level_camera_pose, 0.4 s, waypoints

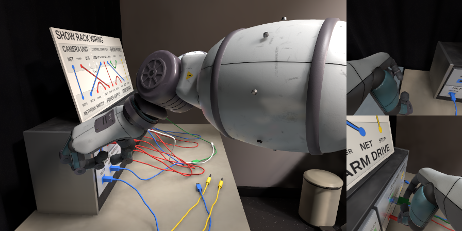R -143 297 1163, -39 92 4, 8 -1 100, 6, tips 25 39 133, 27 74 137, 9 57 77. L -156 235 458, -16 88 45, 94 0 34, 21, tips 24 -29 133, 25 -87 135, 8 -54 93. Base. Camera 1275, 0 26 97, 100 1 0
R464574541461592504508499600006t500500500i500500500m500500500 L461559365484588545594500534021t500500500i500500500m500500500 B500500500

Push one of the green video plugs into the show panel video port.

R462574541461592506508497600000t502514494i503486492
